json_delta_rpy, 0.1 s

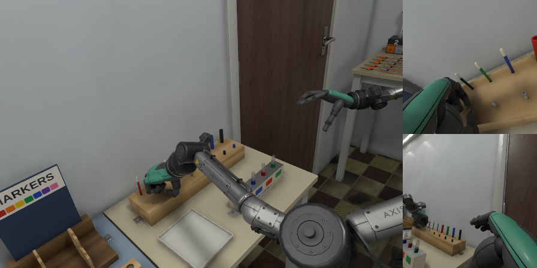R 489 -127 141, 31 79 -53, 69 19 70, 96, tips 15 -12 123, 21 106 124, 4 106 125, -13 107 122, -28 104 102. L 669 379 53, 10 3 -99, -95 -28 -11, 5, tips 17 -32 106, 18 -61 108, 6 -43 74, -10 -40 66, -22 -39 60. Base. Camera 114 709 610, 64 -57 -51, -70 -70 -10

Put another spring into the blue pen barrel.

{"left": {"grip": 0.00}}
